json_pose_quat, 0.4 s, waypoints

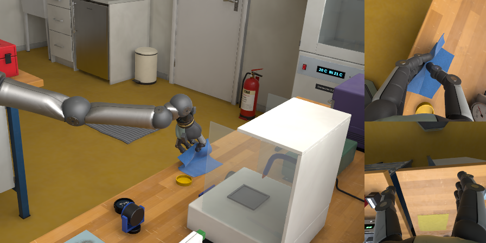R 545 -126 136, 0 0 -100, 0 100 0, 126, tips 0 -75 145, 23 74 147, 0 74 147, -23 74 147. L 589 776 62, -5 48 -87, 94 31 12, 0, tips 0 10 145, 23 4 144, 0 -7 149, -23 -21 145. Camera 1415 -359 802, -56 72 -41, 77 64 6
{"right": {"position": [0.545, -0.126, 0.136], "rotation": [0.001, -0.001, -1.000, 0.001], "gripper": 0.126, "thumb": [0.000, -0.075, 0.145], "index": [0.023, 0.074, 0.147], "middle": [0.000, 0.074, 0.147], "ring": [-0.023, 0.074, 0.147]}, "left": {"position": [0.589, 0.776, 0.062], "rotation": [0.165, -0.556, -0.793, -0.188], "gripper": 0.000, "thumb": [0.000, 0.010, 0.145], "index": [0.023, 0.004, 0.144], "middle": [0.000, -0.007, 0.149], "ring": [-0.023, -0.021, 0.145]}}

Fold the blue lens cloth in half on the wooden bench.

{"right": {"rotation": [0.000, -0.001, -1.000, 0.000]}, "left": {"position": [0.567, 0.778, 0.051], "rotation": [0.170, -0.557, -0.792, -0.184], "thumb": [0.000, 0.000, 0.141], "middle": [0.000, 0.004, 0.145]}}
